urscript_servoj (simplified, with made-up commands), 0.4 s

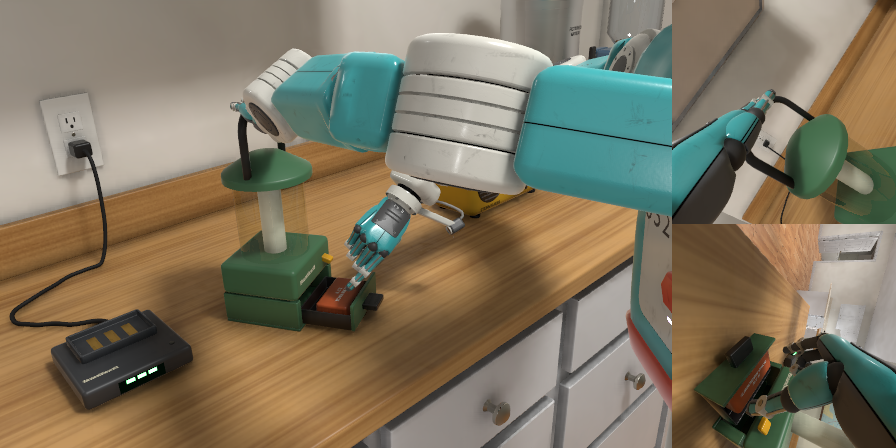R joints 21 79 -38 123 -113 30 135, 328 -198 61, 56 -15 -82, 26 96 0, 40, tips 10 -4 82, 10 64 83, 4 29 49, -7 26 44, -15 25 40. L joints 104 -10 -106 50 -40 19 147, 415 -201 216, 20 -48 -86, -33 79 -52, 21, tips 37 -69 49, 18 -97 61, 3 -103 66, -12 -95 64, -26 -82 56. Torso joints 431. Camera 280 430 390, 11 -92 -39, -99 -9 -7
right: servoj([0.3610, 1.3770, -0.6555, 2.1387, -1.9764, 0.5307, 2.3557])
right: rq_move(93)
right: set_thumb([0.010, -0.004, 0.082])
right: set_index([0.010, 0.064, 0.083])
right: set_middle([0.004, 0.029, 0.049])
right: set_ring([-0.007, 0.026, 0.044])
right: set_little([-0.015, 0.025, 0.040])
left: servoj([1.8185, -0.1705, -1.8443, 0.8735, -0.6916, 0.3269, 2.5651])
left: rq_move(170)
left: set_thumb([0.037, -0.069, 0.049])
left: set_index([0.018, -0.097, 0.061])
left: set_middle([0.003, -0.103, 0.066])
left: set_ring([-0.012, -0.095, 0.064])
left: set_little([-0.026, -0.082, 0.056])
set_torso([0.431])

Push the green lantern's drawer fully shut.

right: servoj([0.0593, 1.4165, -0.5522, 2.2320, -2.4985, 0.3541, 2.7145])
right: rq_move(132)
right: set_thumb([0.010, 0.003, 0.082])
right: set_index([0.010, 0.058, 0.083])
right: set_ring([-0.007, 0.026, 0.043])
right: set_little([-0.014, 0.025, 0.040])
left: servoj([1.8172, -0.1947, -1.8644, 0.8393, -0.6909, 0.3584, 2.5773])
left: rq_move(233)
left: set_thumb([0.037, -0.068, 0.050])
left: set_index([0.013, -0.075, 0.078])
left: set_middle([0.005, -0.095, 0.074])
left: set_ring([-0.011, -0.095, 0.065])
left: set_little([-0.026, -0.082, 0.055])
set_torso([0.430])
